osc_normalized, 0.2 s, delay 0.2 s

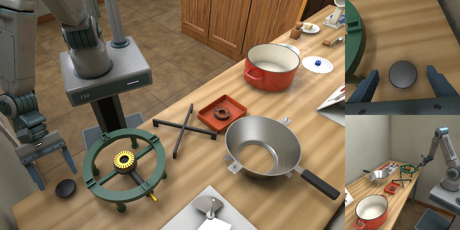R 534 -184 58, 64 11 -76, 17 -99 0, 78. Camera 970 4 657, -64 24 -73, 39 92 -4

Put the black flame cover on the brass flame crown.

[0.011, 0.001, -0.031, 0.000, 0.000, 0.000, -0.42]
